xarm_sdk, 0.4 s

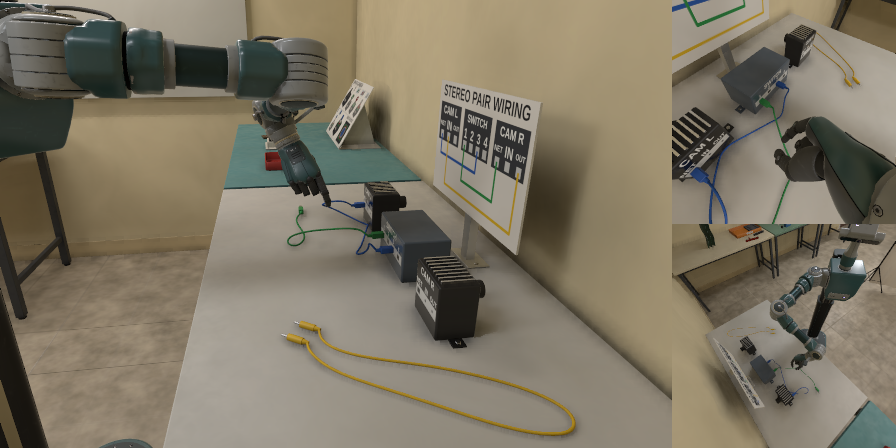R 581 -185 115, 49 3 -87, -46 -84 -29, 0, tips 24 53 119, 21 87 125, 5 40 64, -10 37 59, -21 38 54. Base. Camera -207 -890 463, 71 59 -37, 64 -77 0
arm.set_servo_cartesian([581.0, -185.2, 115.4, -161.6, -23.4, -36.4])
arm.set_gripper_position(0)
arm.move_thumb(24.1, 53.3, 118.8)
arm.move_index(20.5, 87.1, 125.1)
arm.move_middle(5.0, 40.3, 63.8)
arm.move_ring(-9.7, 37.5, 58.5)
arm.move_little(-21.4, 37.8, 54.2)
base.move(0.0, 0.0, 0.0)

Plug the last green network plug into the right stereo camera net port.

arm.set_servo_cartesian([589.9, -156.2, 112.1, -170.4, -25.1, -17.0])
arm.move_thumb(24.2, 53.4, 118.7)
arm.move_index(20.5, 87.2, 125.1)
arm.move_ring(-10.3, 37.1, 59.2)
arm.move_little(-20.4, 37.4, 54.9)
base.move(0.0, -0.1, 0.0)
